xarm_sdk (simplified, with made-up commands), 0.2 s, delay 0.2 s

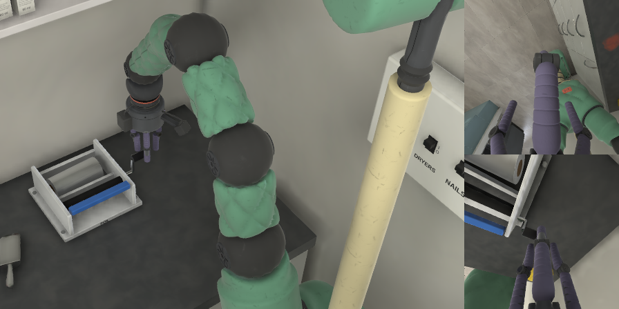R -22 -641 120, 0 0 -100, -48 -88 0, 34. L 495 -13 337, 0 0 -100, 0 -100 0, 102. Camera 565 418 1334, -44 -55 -71, -82 57 6
right.set_servo_cartesian([-22.0, -641.3, 119.6, 179.8, 0.1, -28.4])
right.set_gripper_position(282)
left.set_servo_cartesian([495.0, -12.8, 336.7, -179.9, 0.1, 0.0])
left.set_gripper_position(850)

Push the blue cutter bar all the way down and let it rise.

right.set_servo_cartesian([36.7, -624.9, 145.3, 179.7, 0.1, -28.4])
right.set_gripper_position(0)
left.set_servo_cartesian([494.8, -13.2, 336.7, -179.9, 0.1, 0.0])
